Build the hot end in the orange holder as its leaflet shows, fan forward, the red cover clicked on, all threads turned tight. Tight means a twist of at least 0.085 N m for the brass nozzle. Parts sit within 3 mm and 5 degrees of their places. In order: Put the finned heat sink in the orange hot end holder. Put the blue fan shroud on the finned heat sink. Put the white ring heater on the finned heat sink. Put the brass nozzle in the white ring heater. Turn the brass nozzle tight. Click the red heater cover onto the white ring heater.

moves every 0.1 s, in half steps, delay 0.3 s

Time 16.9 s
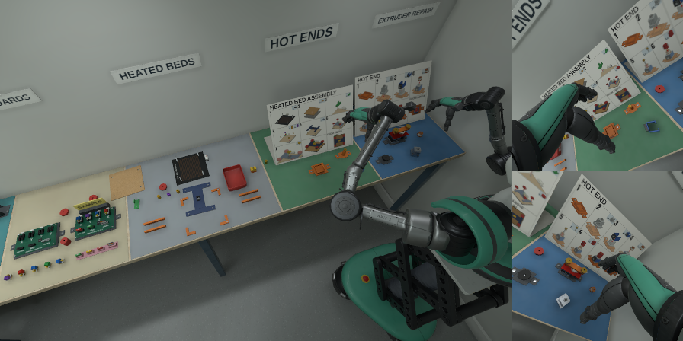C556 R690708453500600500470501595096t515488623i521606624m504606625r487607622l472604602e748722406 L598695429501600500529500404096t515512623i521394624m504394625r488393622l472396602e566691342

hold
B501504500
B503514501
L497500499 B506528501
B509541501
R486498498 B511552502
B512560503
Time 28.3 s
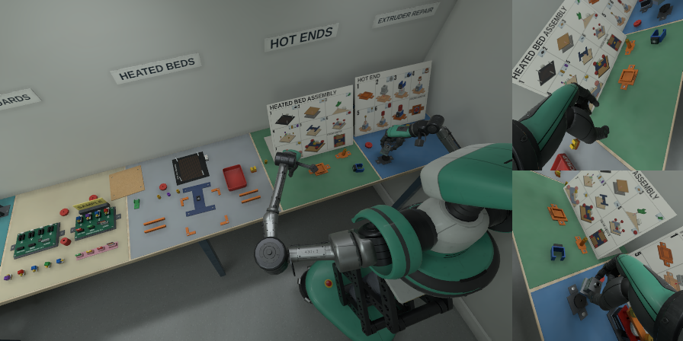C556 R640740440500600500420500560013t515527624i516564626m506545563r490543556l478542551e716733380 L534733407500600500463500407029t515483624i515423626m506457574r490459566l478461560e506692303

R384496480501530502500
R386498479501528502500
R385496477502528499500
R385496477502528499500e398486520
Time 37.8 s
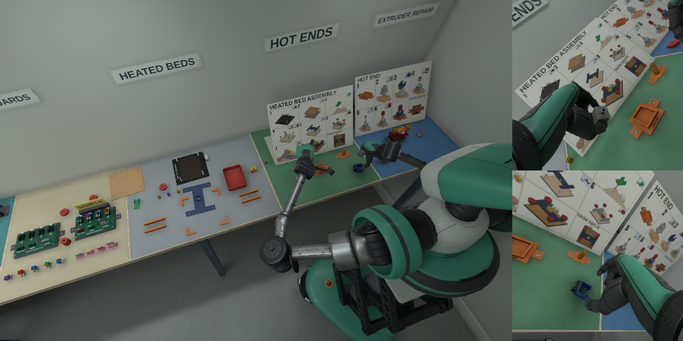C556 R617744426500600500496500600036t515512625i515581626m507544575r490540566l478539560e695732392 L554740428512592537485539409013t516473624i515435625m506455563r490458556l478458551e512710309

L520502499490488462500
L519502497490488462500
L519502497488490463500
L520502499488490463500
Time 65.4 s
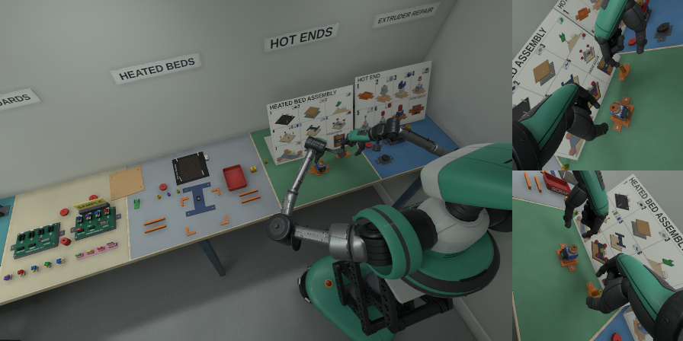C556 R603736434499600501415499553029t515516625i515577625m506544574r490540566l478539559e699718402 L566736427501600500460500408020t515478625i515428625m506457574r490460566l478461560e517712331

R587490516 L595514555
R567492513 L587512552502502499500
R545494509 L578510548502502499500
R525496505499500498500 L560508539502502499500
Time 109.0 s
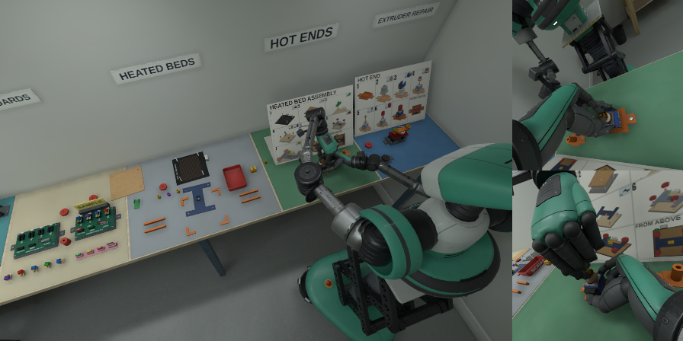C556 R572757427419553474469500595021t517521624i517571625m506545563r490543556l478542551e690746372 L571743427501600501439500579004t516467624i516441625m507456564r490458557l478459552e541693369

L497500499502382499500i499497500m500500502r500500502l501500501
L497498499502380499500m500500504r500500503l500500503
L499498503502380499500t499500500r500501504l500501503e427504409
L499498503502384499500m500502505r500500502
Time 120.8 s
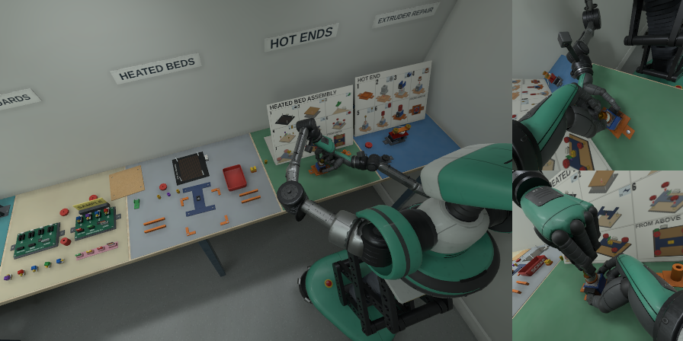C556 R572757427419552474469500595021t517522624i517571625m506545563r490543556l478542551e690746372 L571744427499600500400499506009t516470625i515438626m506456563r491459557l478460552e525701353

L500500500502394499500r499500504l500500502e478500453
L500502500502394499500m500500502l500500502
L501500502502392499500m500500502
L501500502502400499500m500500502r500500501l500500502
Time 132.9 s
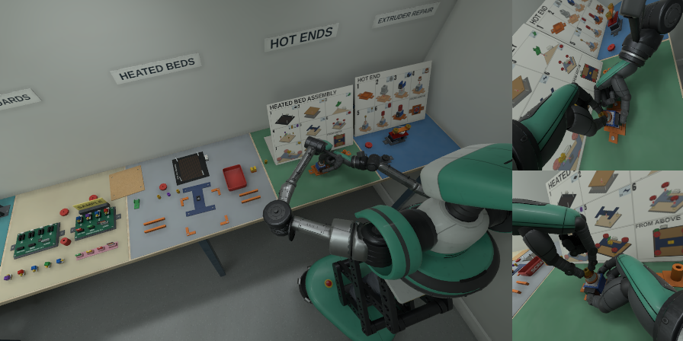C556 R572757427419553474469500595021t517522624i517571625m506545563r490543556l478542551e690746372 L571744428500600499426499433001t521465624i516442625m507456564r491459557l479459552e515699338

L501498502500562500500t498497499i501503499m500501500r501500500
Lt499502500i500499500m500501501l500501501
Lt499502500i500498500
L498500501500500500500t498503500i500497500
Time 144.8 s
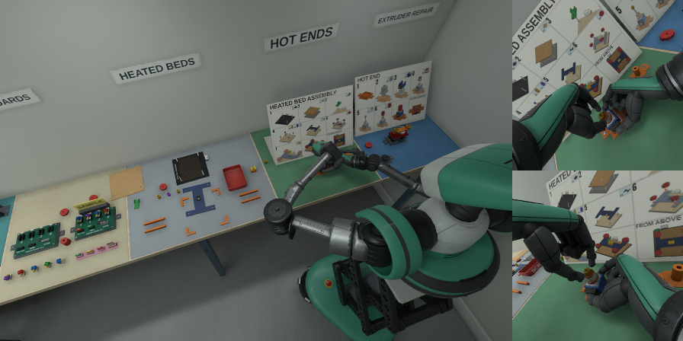C556 R572757427419552474469500595021t515522624i516571625m506545563r490543556l478542551e690746372 L571744427501600501499501400009t515471624i515437626m506456574r490459566l479461560e514699337

Lt500495498i501507497m500500499
L500502500t501488496i502514494m500500497r500500497l500500497
Lt502482493i504520491
Lm500500497r500500497
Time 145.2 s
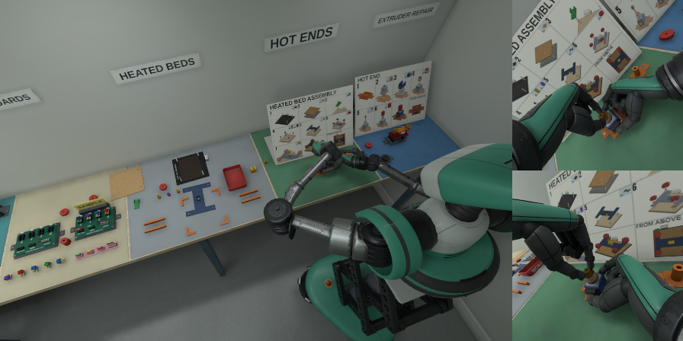C556 R572757427419552474469500595021t515522624i516571625m506545563r490543556l478542551e690746372 L571743427501600500499500400003t515467625i516442627m506456574r490459566l479461560e514699337

Lm500500497r500500497l501499498
L501500502500502500500m500500497r500500497l501499498
L501500502500530500500t502483494i499519492m500500497l501499498
L500500500498570501500m500500497r500500497l500500498e487480484
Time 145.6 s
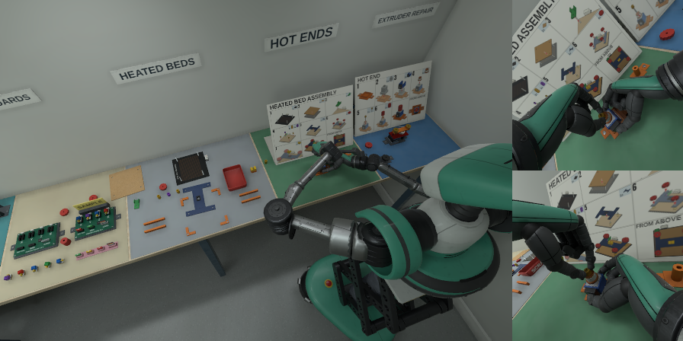C556 R572757427419552474469500595021t515522624i516571625m506545563r490543556l478542551e690746372 L571744427501600500499500400001t516466624i520443626m506456571r490460563l479461557e514699337

L496500502498594501500t503485495i498516494m500500497l500500498
L496500505500600500500t503483494i499518492m500500497r500499497l500500498
L496500505501602497500m500500497l500499498
L496502505501602497500
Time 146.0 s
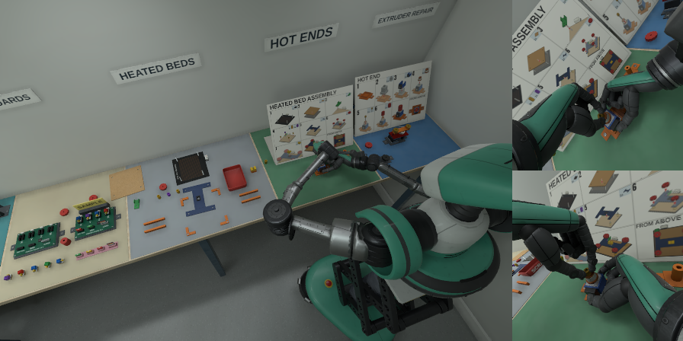C556 R572757427419552474469500595021t516522624i516571625m506545563r490543556l478542551e690746372 L571744427500600500477500403000t515465624i520445626m506456568r490460560l479460554e513697336

L496502505500604500500t498483494m500499498r499499498l500499499
L497502504500604500500t496484494i503517493
L499500503499580498500t496493498i501509497r500499500
L499500503499542498500t497501500i500501500m500501501r501501501
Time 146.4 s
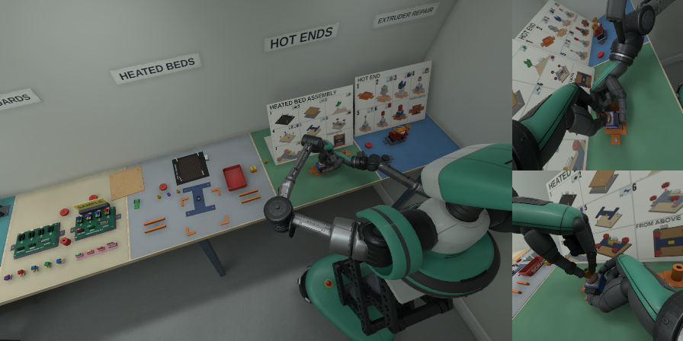C556 R572757427419552474469500595021t516522624i516571625m506545563r490543556l478542551e690746372 L571744427500600500415500448000t522465624i516444626m506456564r490459557l479459552e517698342

Lt497503501i500499500
Li500499500
Lt497503500i500498499
Lt499504499i500497499
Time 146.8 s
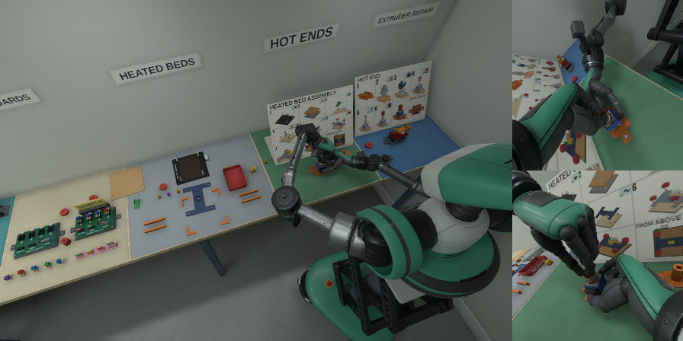C556 R572757427419552474469500595021t515522624i516571625m506545563r490543556l478542551e690746372 L571744427501600500400501491000t524464624i516443626m506455564r491459557l478458552e522699350

Lt496507500i499492499m500500502r500501502l500502503
Lt495505500m500503504r499499505l500501503
Lt495502500i499496500m500501507r499500506l500501503
L500500500t497499500m500499505r499501504l501502503
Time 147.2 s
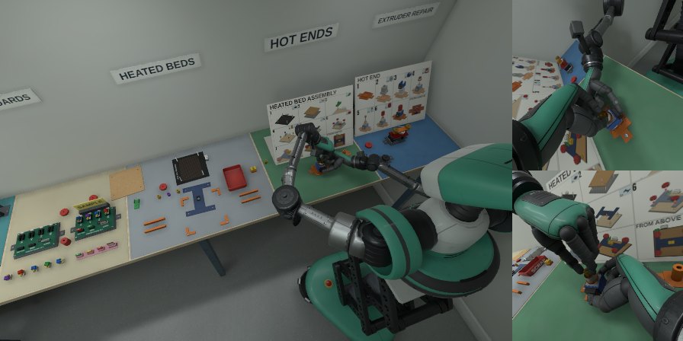C556 R572757427419552474469500595021t515522624i516571625m506545563r490543556l478542551e690746372 L571744428501600500400501491005t521468624i516440625m506456564r491459557l478458552e522699350

Lm500499503r500501503l501502503
Lm500500502r500500502l501501503
Lm500500502r500500502l500500502
Lm500500502
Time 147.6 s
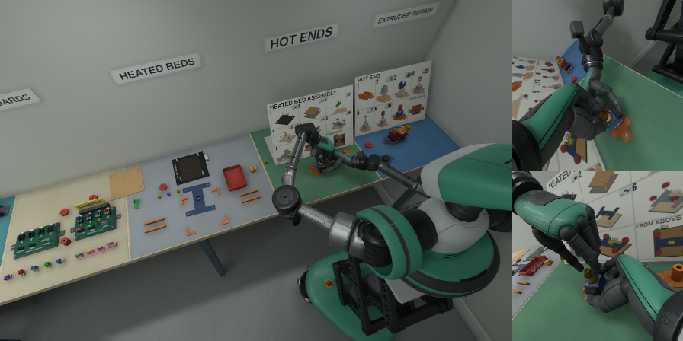C556 R572757427419552474469500595021t515522624i516571625m506545563r490543556l478542551e690746372 L571744428501600500400501491012t516472624i515434625m506457571r490460563l479461556e522699350

Lt499501500i500499500m500499503r500500501l500500502
L500500500500474500500t499499500i500501500m500499502
L499500498501434502500t500494499i501506499m500499500r500500499l500499500e464492451
L499500498501406502500t500498500i500502500m499500500r500500501l500499500
L499498498502398499500t500497499i500503499r500499500
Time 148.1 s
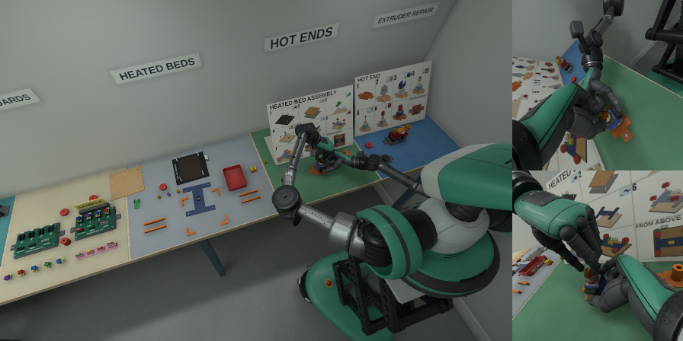C556 R572757427419552474469500595021t516522624i516571625m506545563r490543556l478542551e690746372 L571744428500600500401500490012t515472624i515433625m507457574r490460566l479461559e521699349

L500500500502398499500t501491498i501508498m500500498r500499498l500500498
L502500499502400499500t500499500i500501500m500500501r500500499l501500500e485504467
L503498501502400499500t501494499i501506499m500500499r500500498l500500499
L501500502501396497500t502489496i502511496m500500497r500500497l500500498
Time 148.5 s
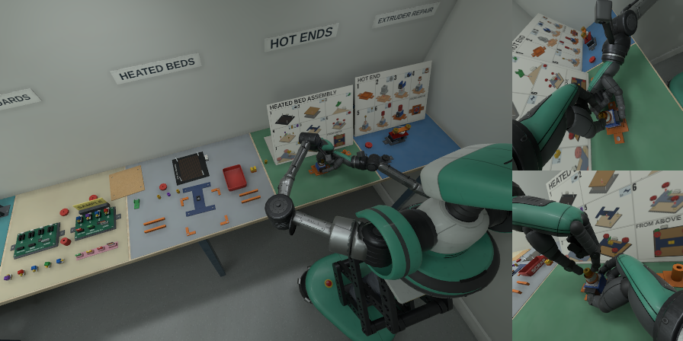C556 R572757427419552474469500595021t515522624i516571625m506545563r490543556l478542551e690746372 L571744427500600500426500432006t515468623i515437624m506457574r490459566l479461559e513696337

L499498503502416499500t501491497i501509497m500500497l501500497
L499500503500454500500t501493498i500505498m500500497r500500497
Lt503496500i500502500m500500497r500500497l501499498
Lt503498500i500500501m500500497l500500498
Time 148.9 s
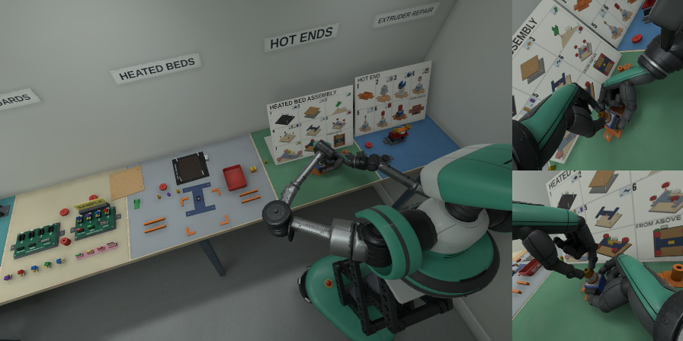C556 R572757427419552474469500595021t515522624i516571625m506545563r490543556l478542551e690746372 L571744427501600500479500402002t515465623i516441624m506457572r490459564l478461558e513698335

L500500500t504492498i501504499m500500497r500499498l500500498
Lt504485495i502511496m500500497r500499498l500499498
Lt503484494i502513495m500500497r500499498l500499498
Lt503484494i502514495m500500497r500499498
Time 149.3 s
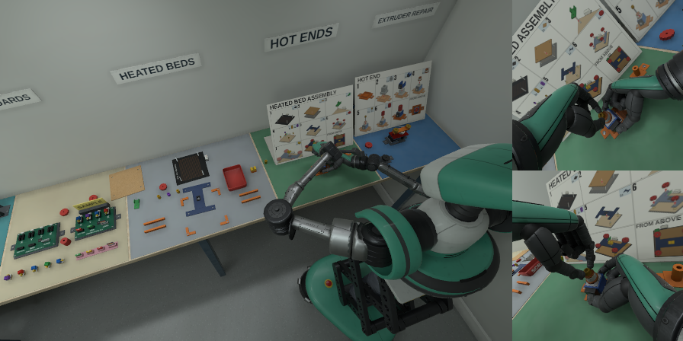C556 R572757427419552474469500595021t515522624i516571625m506545563r490543556l478542551e690746372 L571744427501600500499500400003t514466624i516441624m506456568r490459560l479460555e514699337

L501500502500522500500m500499498l500499499
L501502502500562500500m500499498r499499498l500499499
L499502503500590500500
L499500503500600500500t502485495
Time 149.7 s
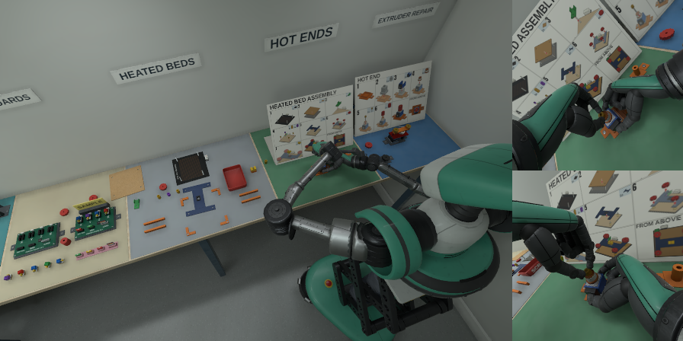C556 R572757427419552474469500595021t515522624i516571625m506545563r490543556l478542551e690746372 L571744427501600500498500400000t515464623i516441624m506456564r490458557l479459552e514699337

L500500504500602500500
L504500503500602500500
L504502503499604498500t496486495
L504502500499606498500
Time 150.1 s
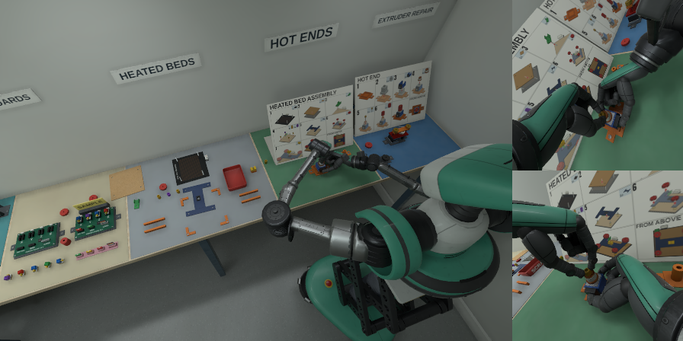C556 R572757427419552474469500595021t515522624i516571625m506545563r490543556l478542551e690746372 L570744427500600500449500414001t519464623i516441624m506455563r490457556l478458551e513697335

L504502500499588498500t497492497i501508497
L505504497498550501500t500499500i500501500
Lt503505502i499494502
L499508498t503506501i499492502
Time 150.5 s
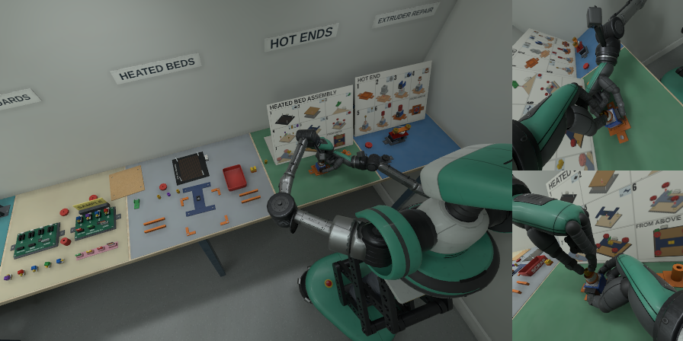C556 R572757427419552474469500595021t515522624i516571625m506545563r490543556l478542551e690746372 L570743428500600501405501469000t520463623i516442624m506455563r490457556l478458551e518699345

L497508499498500501500t502506501i499492501
Lt502507501
Lt502507502
Lt503508502
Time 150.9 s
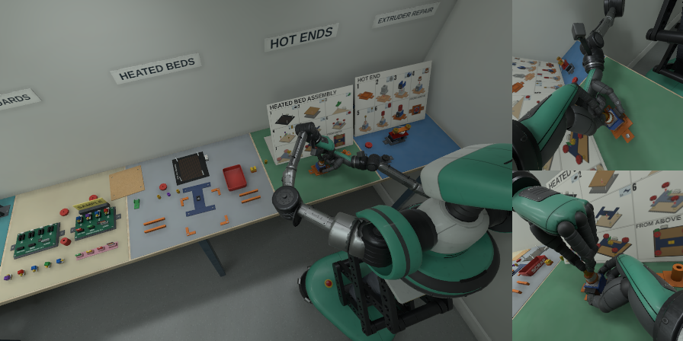C556 R572757427419552473469500595021t515522624i516571625m506545563r490543556l478542551e690746372 L571742428501600501400501491000t519460622i516442624m506455563r490457556l478458551e522699350

Lt503508502
Lt503509502
L497506499
Lt497502501i499499501m500500502r500502502l500501502
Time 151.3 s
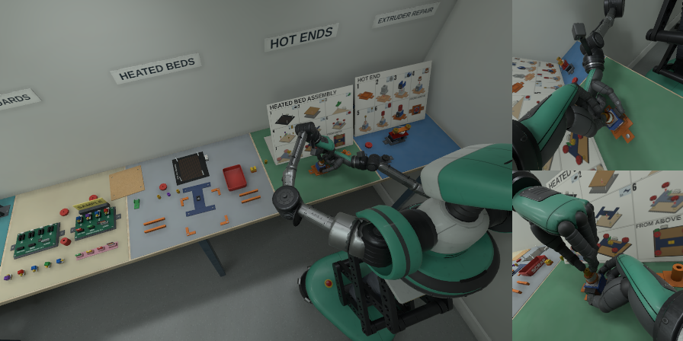C556 R572757427419552473469500595021t515522624i516571625m506545563r490543556l478542551e690746372 L571742428501600500400501491001t519463622i516438624m506455563r490457556l478458551e522699350

Lt495500500i500498501m500501507r500502506l500501503
L500500500500482500500t494499500i500498501m500501511r500502510l501502508
L499500498501442502500t496491498i501507498m500501508r500500506l501502506e468492455
L498500496501410502500t498496499i500503499m500500505r500500504
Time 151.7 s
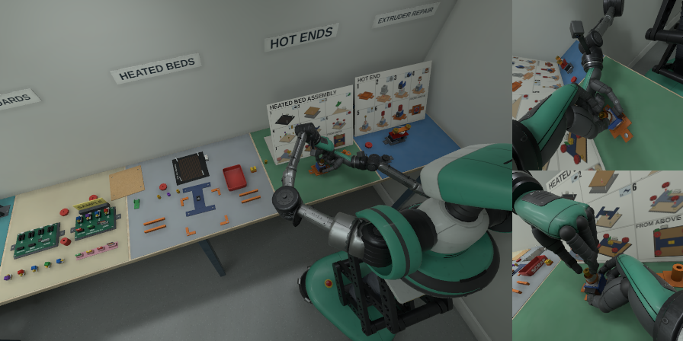C556 R572757427419552473469500595021t515522624i516571625m506545563r490543556l478542551e690746372 L571744428501600500400501491010t522471624i516438624m506455563r490458556l478459552e522700350

L498500496500398500500t500489497i501511497m500500499r500500499l500500499
L502500499501398497500t499504501i499496501m500500501r500500501l500500501
L503500501502398499500t499506502i499495502
L503500501502400499500t500507502i499494502
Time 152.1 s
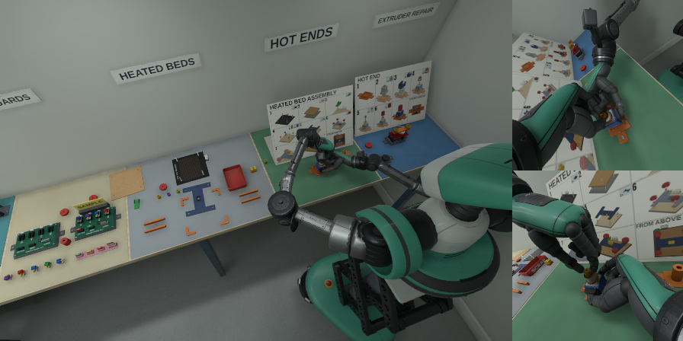C556 R572757427419552473469500595021t515522624i516571625m506545563r490543556l478542551e690746372 L571744427499600500414499450003t516466623i516439624m507457573r490460565l479461559e515698340

L500500500502398499500t500503501i499498501
L498500501502410499500i500501500
L501500502502446499500t500499499e508504516
hold
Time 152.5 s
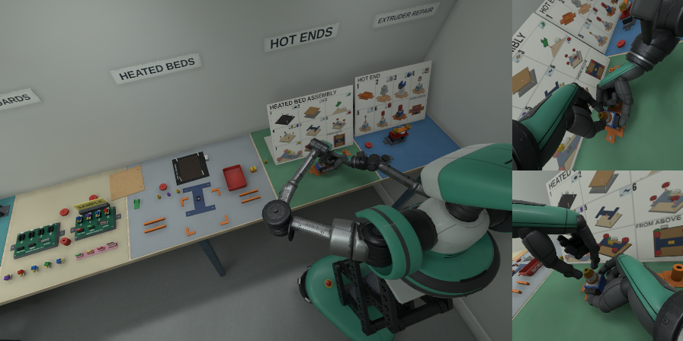C556 R572757427419552473469500595021t515522624i516571625m506545563r490543556l478542551e690746372 L571744427500600500467500406010t515471625i515435626m507457574r490460566l478461560e513698335

Lt500499500
Lt500496500i501507499
hold
Lt500495500i501506500
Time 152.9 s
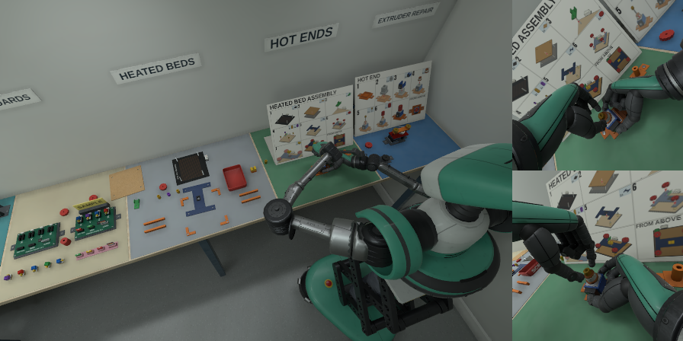C556 R572757427419552473469500595021t515522624i516571625m506545563r490543556l478542551e690746372 L571744427501600501499501400009t515470624i515436626m507457574r490460566l478461560e514698337

Lt500496500i500499500
Lt500498499i500503499
Lt501489496i502513495m500500498r500500498l501500498
Lt502481492i504521491m500500497r500500497
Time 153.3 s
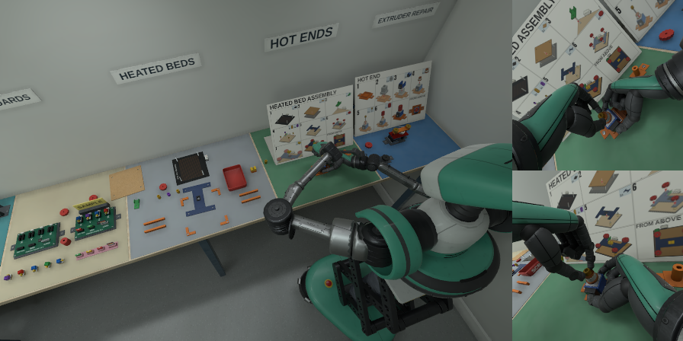C556 R572757427419552473469500595021t515522624i516571625m506545563r490543556l478542551e690746372 L571744427501600501499501400003t515467625i516441626m507457574r490460566l478461560e514698337

Lt502478492i504523490m500500497l501499497
Lt502478492m500500497r500500497
L501498502m500500497r500500497l501500497
L501498502498516501500t503478491m500500497l500500498
L499500503498554501500m500500497r500500497l500500498
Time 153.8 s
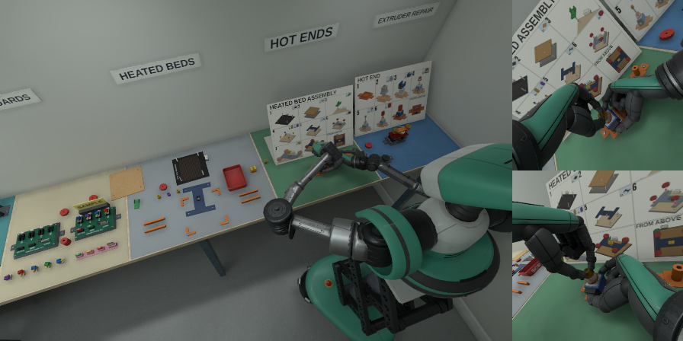C556 R572757427419552473469500595021t515522624i516571625m506545563r490543556l478542551e690746372 L571744427501600501499501400000t515465624i519443625m507457571r490460563l479460557e514698337

L498500501498586501500t503480492i501520491m500500497l500500498
L496500502500598500500t501484494i500516493m500500497r500499497l500499498
L499500503502588499500t500486495i501515494m500500497r500499497l500499498
L499498503501554497500t498484494i503517493l500499498
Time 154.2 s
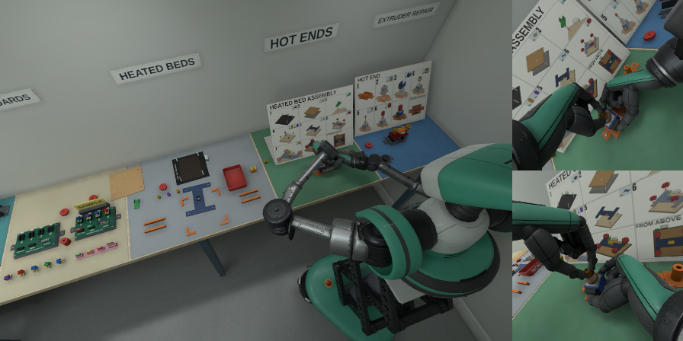C556 R572757427419552473469500595021t515522624i516571625m506545563r490543556l478542551e690746372 L571744427500600500467500406000t517465624i518443625m507457567r490460560l479460554e513697335

Lt497482493i504520492m500499498r500499498
Lt496481493i504520491l500499499
Lt494487496i501515494r500499499
L497500504501512502500t499484494i495512494m500499499r500498499
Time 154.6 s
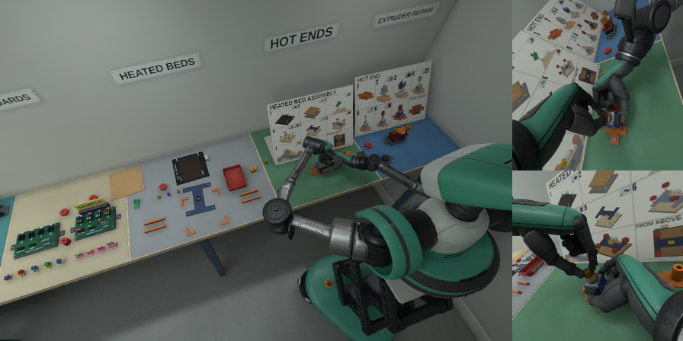C556 R572757427419552473469500595021t515522624i516571625m506545563r490543556l478542551e690746372 L571744427501600500432501426000t520465624i516443625m507456564r490459557l478459552e513697336

L499500507501548502500t501484493
L497502508498582501500t503482493i500510495
L496502509498600501500
L497502508500594500500m500500501
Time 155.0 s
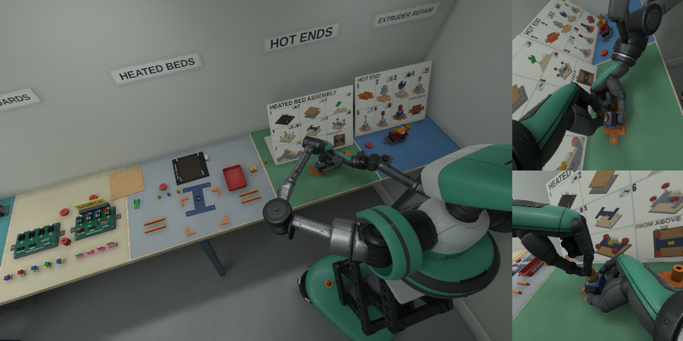C556 R572756427419552473469500595020t517523624i515572625m506545563r490543556l478542551e690746372 L571743427500600500423500436000t513462623i519454621m507455563r490457556l478458551e514697338

L499502507502558499500t503489496i500502499m500500502r500501502l500501501
Lt501502500i498489503m500502507r500502506l501501503
Rt495531489 Lt501509501i497482504m500501506r500504508l501502508
Li497481504r500502508
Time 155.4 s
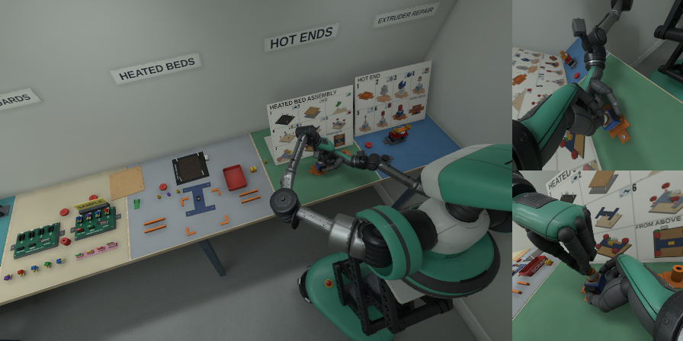C556 R572756427419552473469500595020t518523624i515572625m506545563r490543556l478542551e690746372 L571743427501600500401501487000t514462623i518454621m507455563r490457556l478458551e520699347

Li496479504m499500506
Li496479504r500500502
Li496479504m500501504r500500501l500500501
Rt494531489 Li495479504m500500501
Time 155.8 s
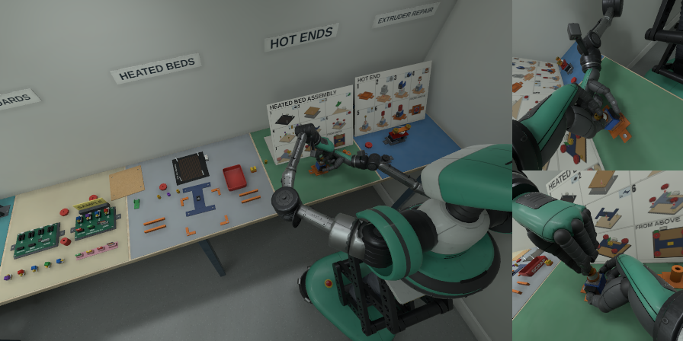C556 R572756427419552473469500595020t518523624i515572625m506545563r490543556l478542551e690746372 L571743427501600501400501491003t515470624i518447622m507456569r490460564l479461558e521699349

Li498492501
Li501506500
Rt498534489 Li501509499
Li501508499
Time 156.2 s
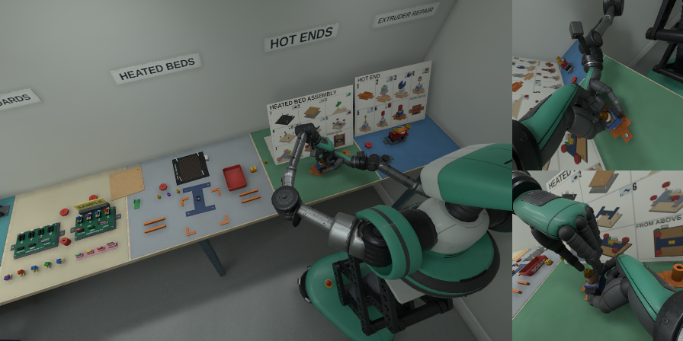C556 R572757427419552473469500595021t515521624i516570625m506545563r490543556l478542551e690746372 L571744428501600501400501491015t516471624i514425626m506457574r490460566l479461560e521699349

hold
L500500500498488501500t499501500
L500502500498452501500t500496499i501505499l500500499e473492464
L499502498500416500500t499499500i500503500l500501500
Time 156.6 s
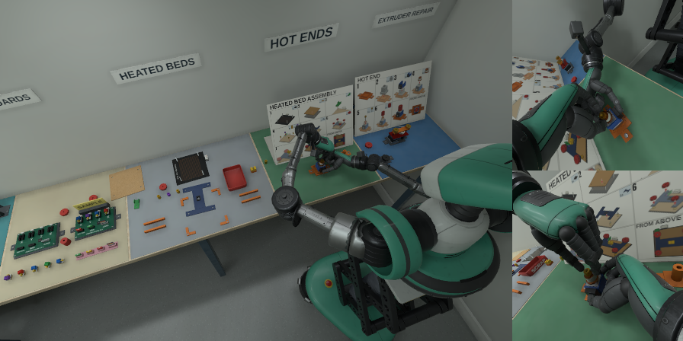C556 R572757427419552474469500595021t515521624i516570625m506545563r490543556l478542551e690746372 L571744428501600501400501491012t516471624i515433625m506457574r490460566l479461560e521699350

L499500498502398499500t501495499i501505499r500500499l500500499
L499498498502396499500t500502501i500499501r500499500l501500500
L500500500502400499500t500499500i500502500e483498462
L501500502502400499500t499502501i499498501r500500501l500500501
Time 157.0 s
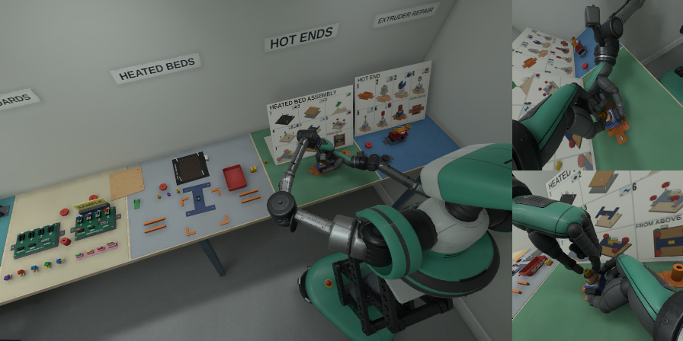C556 R572757427419552474469500595021t514521624i516570625m506545563r490543556l478542551e690746372 L571744427500600500417500445008t515469624i516437625m506457574r490460566l478461559e515697340

L503500501500398500500t500501500
L501500502502404499500i500499500
L501500502502440499500
L499500503500476500500
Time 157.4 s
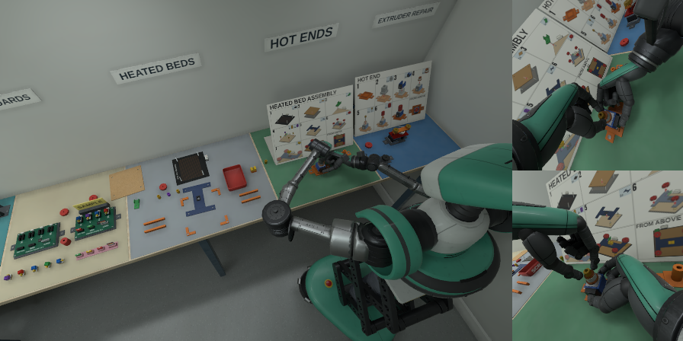C556 R572757427419552474469500595021t514521624i516570625m506545563r490543556l478542551e690746372 L571744427500600500464500407008t515470624i515437626m506457574r490460566l479461559e513697335

hold
Lt500497500i500503500
Rt500535488i505466486 Lt500496500i500505500
Lt500496500i500505500
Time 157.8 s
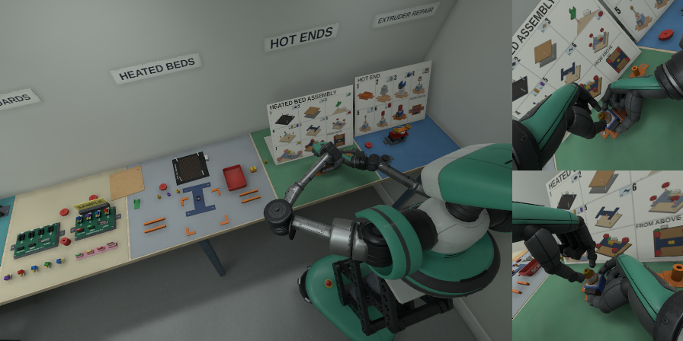C556 R572757427419552474469500595021t514521624i516570625m506545563r490543556l478542551e690746372 L571744427501600501499501400009t515470624i516436625m506456574r490460566l478461560e514699337

Lt500496500i500505500
Lt500501500i501505500
Lt500497499i500504499
Lt501491497i502509496m500500498r500500498l501500498
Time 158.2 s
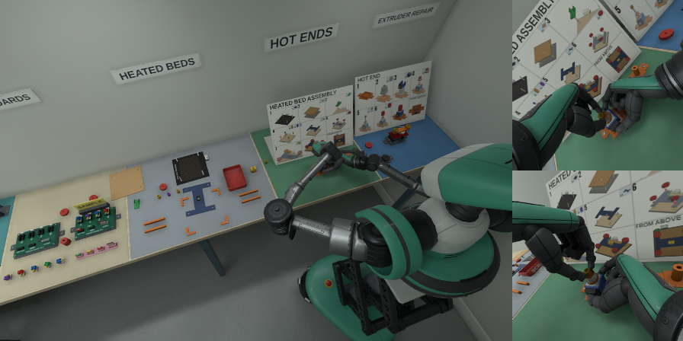C556 R572757427419552474469500595021t515521624i515570625m506545563r490543556l478542551e690746372 L571744427501600500499500400004t515467624i516441626m506456574r490460566l478461560e514699337

Lt501483495i502514494m500500497r500500497
Lt502482494i503515493m500500497l501500497
Lm500500497r500500497l501500497
Li503515494m500500497r500500497
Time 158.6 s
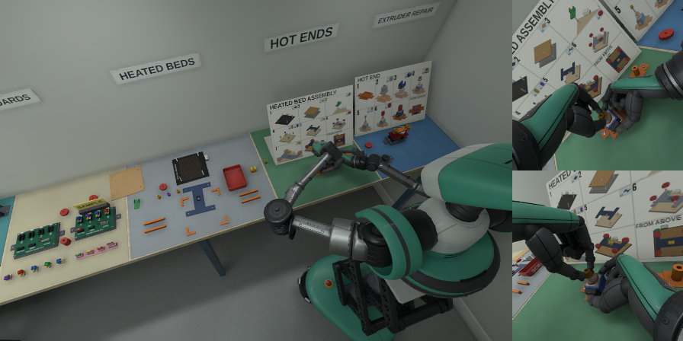C556 R572757427419552474469500595021t515521624i515570625m506545563r490543556l478542551e690746372 L571744427500600500499500400003t515467624i516443625m506456573r490460565l479461559e514699337

Lm500500497r500500497l500500498
Lt501484495m500500497r500500497l500500498
hold
Li502516494m500500497r500500497l500499498
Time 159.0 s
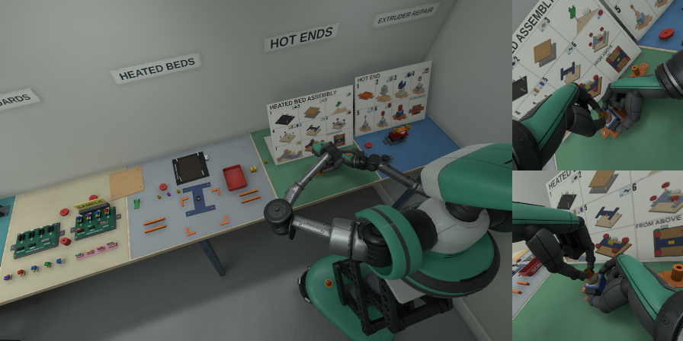C556 R572757427419552474469500595021t515521624i515570625m506545563r490543556l478542551e690746372 L571744427500600500499500400001t516466624i517443625m506456569r491460561l479461555e514699337

L500500500500510500500
L500500500500544500500m500500497r499499498l500499498
L499500503500572500500
L499498503500556500500
Lm500499498r500499499l500499499
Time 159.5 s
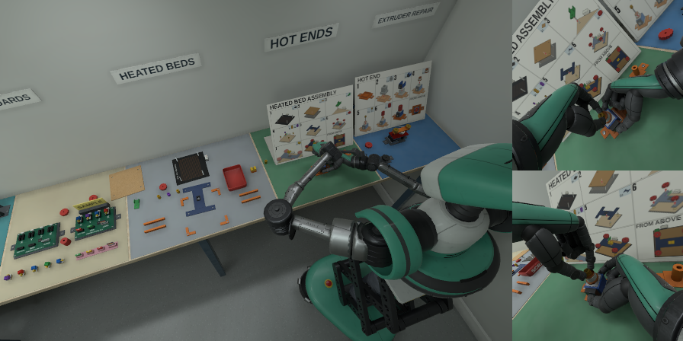C556 R572757427419552474469500595021t515521624i515570625m506545563r490543556l478542551e690746372 L571744427500600500493500400001t516465624i517442625m506456565r491460558l479460553e514699336

hold
hold
L500500500500538500500t498485495r500498499
L499500503500574500500
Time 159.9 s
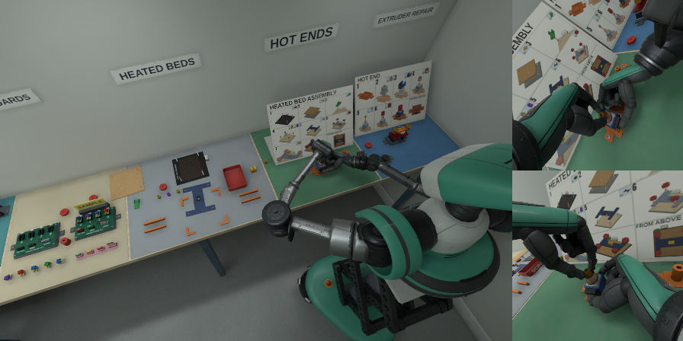C556 R572757427419552474469500595021t515521624i515570625m506545563r490543556l478542551e690746372 L571744427500600500463500407002t518465624i517443625m506455563r490459557l478459552e513697335

L499500503500564500500
Lt495486494
L500500500500506500500
Lt493487495i502515494
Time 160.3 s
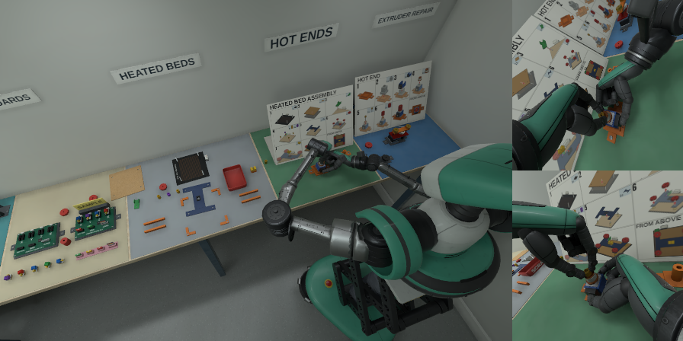C556 R572757427419552474469500595021t515521624i515570625m506545563r490543556l478542551e690746371 L570744428500600500437501423001t521465624i516442625m506455562r490457556l478458551e513697336

Lt493486495i502517493
L499500503500504500500
L499500503498536501500
L499500503498570501500
